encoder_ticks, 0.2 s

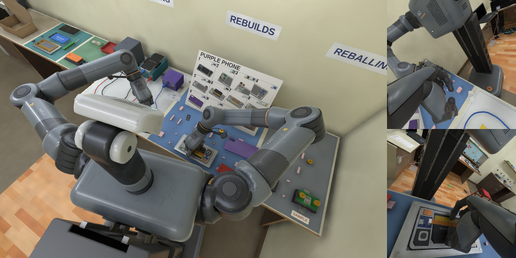R joints 90 56 -116 109 -46 49 76, 340 -55 15, 3 -2 -100, -78 63 -4, 5, tips 17 31 107, 25 62 108, 6 44 72, -13 41 64. L joints 48 81 -41 116 128 -89 -81, 428 223 145, -1 0 -100, 60 80 -1, 4, tips 17 -32 108, 25 -60 109, 6 -44 75, -13 -40 66. Torso joints 623. Base. Camera -35 -150 843, 50 14 -85, 29 -96 1
3068,2687,733,3288,1530,2601,2910,5,17,31,107,25,62,108,6,44,72,-13,41,64,2598,2968,1577,3367,3503,1040,1131,4,17,-32,108,25,-60,109,6,-44,75,-13,-40,66,623,0,0,2048

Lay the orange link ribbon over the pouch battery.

3072,2691,734,3293,1530,2603,2913,4,17,32,107,25,61,108,6,44,70,-13,41,62,2597,2968,1577,3367,3504,1040,1131,4,17,-32,108,26,-60,109,6,-44,75,-13,-40,65,623,0,0,2048
